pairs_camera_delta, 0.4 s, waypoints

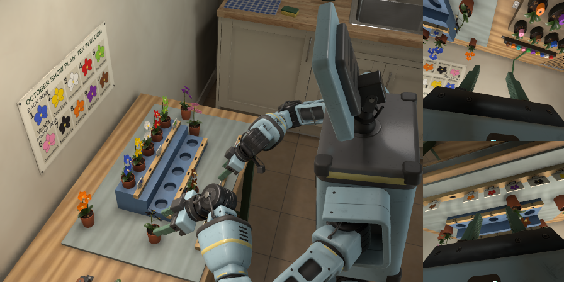R 46 112 1639, -50 53 68, -29 63 -72, 53. L -136 225 1235, -74 37 56, -23 64 -73, 59. Base. Camera 2124, 2 -75 -66

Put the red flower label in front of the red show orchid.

R: position x=+9 y=+29 z=+19 rotation rx=+0.0 ry=+0.1 rz=-0.2 | L: position x=+0 y=+0 z=+1 rotation rx=+0.0 ry=+0.0 rz=+0.0 | base forward=+0 left=+0 turn_left=+0.0
